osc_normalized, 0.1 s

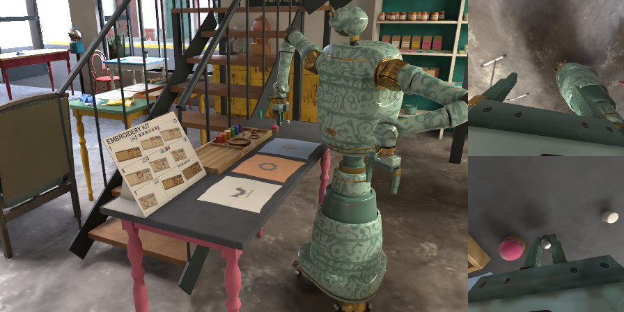R 54 -541 870, 0 -1 -100, -90 -44 1, 19. L 259 401 891, 0 0 -100, 0 -100 0, 110. Base. Camera 1385 1355 1520, -45 -83 -35, -88 48 -2

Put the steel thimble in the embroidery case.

[0.020, 0.005, 0.100, 0.000, 0.000, 0.000, 0.71, 0.000, 0.000, 0.000, 0.000, 0.000, 0.000, -1.00, 0.000, 0.000, 0.000]
